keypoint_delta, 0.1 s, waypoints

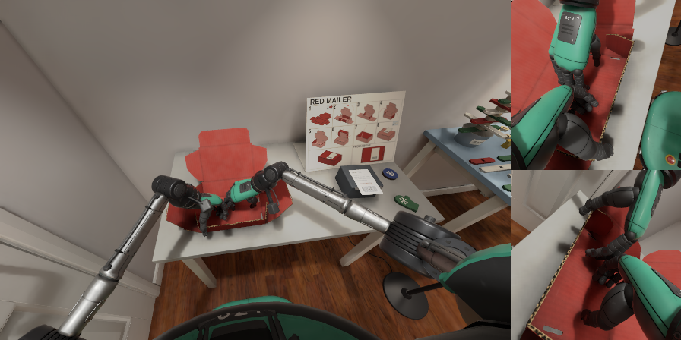R -45 590 345, -2 99 11, -100 -2 -6, 53, tips 14 12 124, 21 79 125, 4 80 125, -12 81 122, -28 83 109. L -129 566 268, 2 94 -35, -56 -28 -78, 69, tips 16 -4 125, 21 -88 126, 4 -88 125, -12 -89 122, -27 -91 109. Base. Head -8 46. Camera 607, 0 75 66, 100 -1 0

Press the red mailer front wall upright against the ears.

R503516501498499497507501498t501501500i500500500m500499499r500500500 L498507513501499502496498494t499498499i501500500m500500500r500500500l500499500 B500500500 E501500
